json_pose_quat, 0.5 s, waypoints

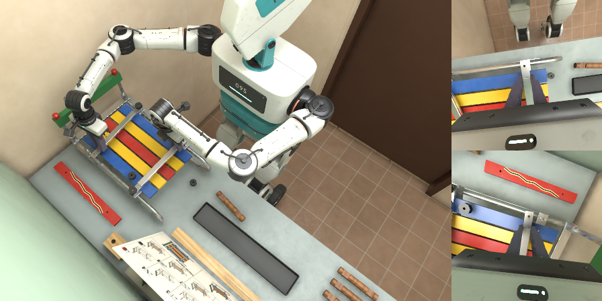R 567 -333 153, 7 2 -100, 20 -98 -1, 22. L 371 -117 154, -10 0 -100, -4 100 0, 22. Base. Camera 714 417 1255, -36 -30 -88, -66 75 2
{"right": {"position": [0.567, -0.333, 0.153], "rotation": [0.007, -0.994, -0.100, -0.038], "gripper": 0.022}, "left": {"position": [0.371, -0.117, 0.154], "rotation": [0.048, 0.018, -0.999, 0.002], "gripper": 0.022}, "base": [0.000, 0.000, 0.000]}

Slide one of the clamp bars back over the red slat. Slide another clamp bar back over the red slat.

{"right": {"position": [0.572, -0.371, 0.156], "rotation": [0.003, -0.999, -0.017, -0.045], "gripper": 0.012}, "left": {"position": [0.371, -0.117, 0.157], "rotation": [0.045, 0.021, -0.999, 0.002], "gripper": 0.012}}
